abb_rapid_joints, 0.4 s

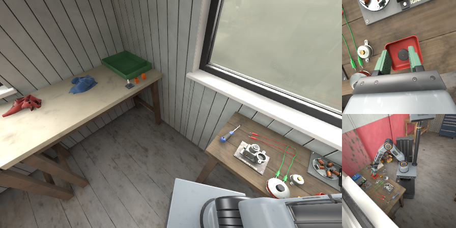R joints 80 24 120 66 23 79, 204 -450 882, 42 -35 -83, -62 -78 2, 43. Torso joints 451. Base. Head 12 49. Camera 16 182 1476, 64 14 -75, 21 -98 0
MoveAbsJ [80.4,23.7,119.7,65.7,23.1,78.9], vmax, fine, tool0;
g_MoveTo 43.0;
Set_torso [451.0];
Set_base [0.0,0.0,0.0];
Set_head [11.9,49.0];

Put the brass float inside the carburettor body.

MoveAbsJ [81.9,16.4,126.4,52.8,41.2,61.5], vmax, fine, tool0;
g_MoveTo 56.0;
Set_base [0.1,0.0,0.0];
